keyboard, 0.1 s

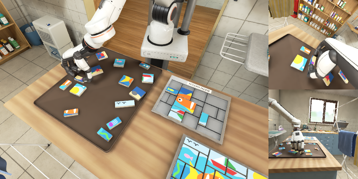R -266 507 475, -8 98 -16, -89 0 45, 31, tips 23 30 158, 23 102 159, 9 61 105, -14 57 93, -30 56 84. Base. Camera 526, 0 78 63, 100 0 0

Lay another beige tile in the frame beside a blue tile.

> f3 x1
